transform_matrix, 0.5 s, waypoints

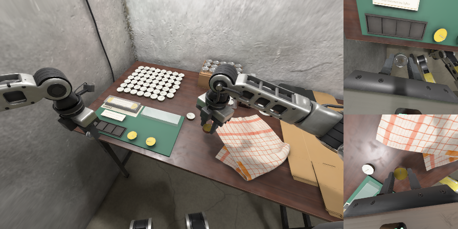R 413 -174 813, 0 -1 -100, -85 -52 1, 35. L 417 243 826, 1 0 -100, -53 -85 0, 36. Base. Head -6 49. Camera 118 -8 1236, 66 -7 -75, -10 -100 0
right matrix: 0.523 -0.852 -0.004 0.413 -0.852 -0.523 -0.007 -0.174 0.004 0.007 -1.000 0.813; gripper: 0.035
left matrix: 0.851 -0.526 0.007 0.417 -0.526 -0.851 -0.001 0.243 0.006 -0.003 -1.000 0.826; gripper: 0.036
base: 0.000 0.000 0.000
head: -0.099 0.852

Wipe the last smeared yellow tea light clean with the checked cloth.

right matrix: 0.524 -0.852 -0.002 0.435 -0.852 -0.524 -0.004 -0.058 0.003 0.004 -1.000 0.815; gripper: 0.031
left matrix: 0.850 -0.526 0.002 0.400 -0.526 -0.850 0.002 0.269 0.001 -0.003 -1.000 0.830; gripper: 0.032
